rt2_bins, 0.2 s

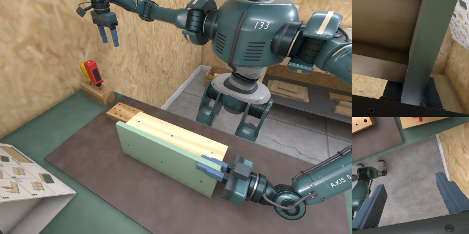R 315 -521 1141, 1 -1 -100, 5 -100 1, 70. L 515 115 1012, 17 -99 0, 98 16 9, 18. Base. Camera 750 218 1429, -55 -46 -70, -62 78 -2

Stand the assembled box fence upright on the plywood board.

0 128 128 128 128 128 128 93 135 129 123 126 140 127 255 128 128 128
